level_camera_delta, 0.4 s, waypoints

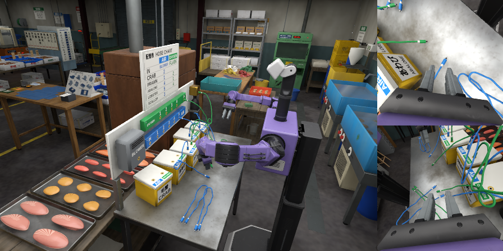R 307 701 1643, -35 64 -68, -89 -1 45, 28. L 132 814 1158, 16 91 39, 24 34 -91, 28. Base. Camera 929, 1 43 90, 100 -3 0

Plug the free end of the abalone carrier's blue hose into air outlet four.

R500500500 L490540497507489476500 B500500500
